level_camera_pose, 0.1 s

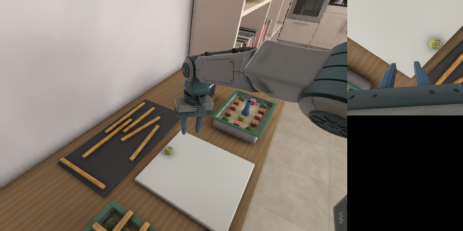R 78 453 504, 0 100 0, -99 0 -17, 37. Base. Camera 537, 3 62 79, 100 -4 0
R519613376500600500401500483037 B500500500

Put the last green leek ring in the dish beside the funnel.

R508616369500600500401500483037
